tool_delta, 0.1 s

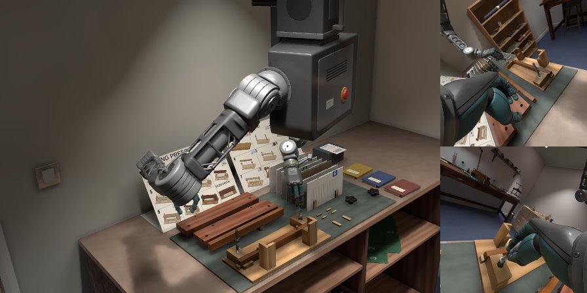R 252 934 1614, 7 95 -31, -10 -31 -95, 0, tips 14 39 124, 25 54 126, 6 48 124, -10 42 58. L -177 857 1471, 0 100 0, -95 0 -30, 27, tips 15 -25 125, 24 -67 125, 6 -68 125, -10 -40 66. Base. Camera 1059, -2 39 92, 100 6 0

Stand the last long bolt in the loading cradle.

R499497503499502505500t501506498i498494498m500499499r500500500 L500500500500500500501t500500500i500500500m499500500r500500500 B500500500
